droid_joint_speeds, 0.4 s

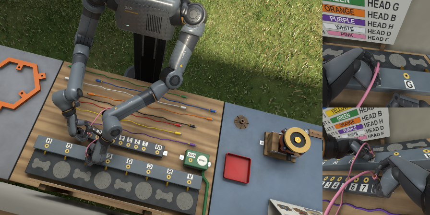R joints 13 19 -10 95 46 -57 38, 619 -142 47, 0 74 -67, 98 -13 -14, 1, tips 16 34 107, 25 58 109, 6 45 63, -14 43 56. L joints 52 4 -51 51 20 -41 95, 726 -113 61, 12 -64 -76, -94 -32 13, 2, tips 17 -33 107, 25 -57 108, 6 -45 64, -14 -43 56. Torso joints 722. Base. Camera 877 174 1236, -38 0 -92, -22 97 9

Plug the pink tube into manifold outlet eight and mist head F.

[0.00, 0.00, -0.01, -0.01, -0.01, 0.00, 0.00, 1.00, 0.000, 0.000, 0.000, 0.000, 0.000, 0.000, 0.000, 0.000, 0.000, 0.000, 0.000, 0.000, 0.03, -0.02, -0.04, -0.03, -0.05, -0.09, 0.00, 0.99, 0.000, 0.000, -0.005, 0.000, 0.000, 0.003, 0.000, 0.000, 0.000, 0.000, 0.000, 0.000, -0.001, 0.000, 0.000, 0.000]
